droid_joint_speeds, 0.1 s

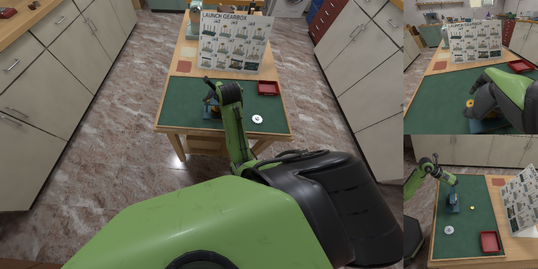R joints 12 6 125 -93 62, 536 -173 147, 36 45 -82, 67 -73 -10, 21, tips 15 22 124, 15 72 125, 6 44 74, -10 40 66. Torso joints 685. Base. Camera 110 -18 639, 43 -13 -89, -29 -96 0

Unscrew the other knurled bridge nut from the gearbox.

[-0.10, -0.01, -0.09, 0.19, 0.00, 0.78, 0.000, 0.000, 0.000, 0.000, 0.000, 0.000, 0.000, 0.000, 0.000, 0.000, 0.000, 0.000, 0.000, 0.000, 0.000, 0.00]
